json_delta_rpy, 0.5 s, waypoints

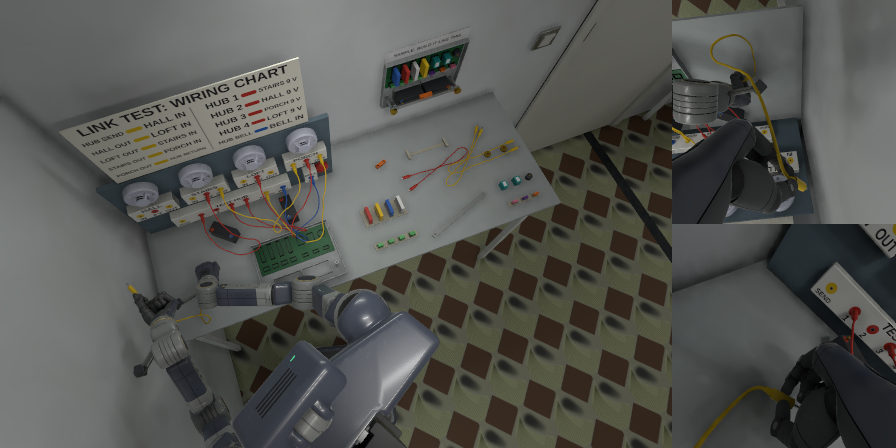R 614 -33 21, 0 0 -100, 92 -39 0, 0, tips 17 35 106, 18 56 108, 7 44 67, -10 40 60, -21 40 54. L 588 112 361, 100 0 0, 0 26 97, 0, tips 15 -37 124, 17 -53 126, 6 -45 64, -10 -42 57, -22 -42 52. Base. Camera 18 -82 1474, 25 -26 -93, -76 -64 -3

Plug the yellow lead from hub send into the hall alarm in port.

{"right": {"position": {"x": -35.0, "y": -31.4, "z": 86.6}, "rotation": {"roll": -0.3, "pitch": 1.5, "yaw": 7.8}, "thumb": {"thumb_x": 1.5, "thumb_y": 11.9, "thumb_z": -6.4}, "index": {"index_x": 3.1, "index_y": -12.5, "index_z": -7.8}, "middle": {"middle_x": 0.0, "middle_y": 0.0, "middle_z": -3.6}, "ring": {"ring_x": 0.0, "ring_y": 1.1, "ring_z": -2.1}, "little": {"little_x": -0.1, "little_y": 1.0, "little_z": -2.4}}, "left": {"position": {"x": 0.0, "y": 0.1, "z": 0.0}, "thumb": {"thumb_x": 0.9, "thumb_y": -9.0, "thumb_z": -2.9}, "index": {"index_x": 1.3, "index_y": 9.6, "index_z": -3.3}, "middle": {"middle_x": 0.0, "middle_y": 0.0, "middle_z": -0.1}, "ring": {"ring_x": -0.1, "ring_y": 0.6, "ring_z": 0.3}, "little": {"little_x": 0.6, "little_y": 0.8, "little_z": 0.7}}, "base": {"forward": 0.0, "left": 0.1, "turn_left": 0.0}}
